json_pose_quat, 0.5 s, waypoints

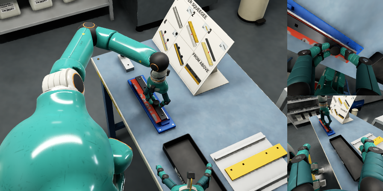R 335 -46 242, 24 86 -45, 96 -26 2, 126, tips 0 -75 146, 12 74 147, -12 74 147. L 360 349 72, 0 1 -100, 66 -75 -1, 25, tips 0 22 145, 12 -21 146, -12 -19 146. Base. Camera 114 -440 1120, 15 62 -77, 97 -23 1
{"right": {"position": [0.335, -0.046, 0.242], "rotation": [0.313, -0.674, -0.521, -0.420], "gripper": 0.126, "thumb": [0.000, -0.075, 0.146], "index": [0.012, 0.074, 0.147], "middle": [-0.012, 0.074, 0.147]}, "left": {"position": [0.360, 0.349, 0.072], "rotation": [0.003, -0.936, -0.352, 0.000], "gripper": 0.025, "thumb": [0.000, 0.022, 0.145], "index": [0.012, -0.021, 0.146], "middle": [-0.012, -0.019, 0.146]}, "base": [0.000, 0.000, 0.000]}

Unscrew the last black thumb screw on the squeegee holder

{"right": {"position": [0.335, -0.046, 0.243]}, "left": {"position": [0.358, 0.351, 0.072], "rotation": [0.002, -0.975, 0.223, 0.002], "gripper": 0.023, "thumb": [0.000, 0.021, 0.145], "index": [0.012, -0.022, 0.146], "middle": [-0.012, -0.018, 0.146]}}
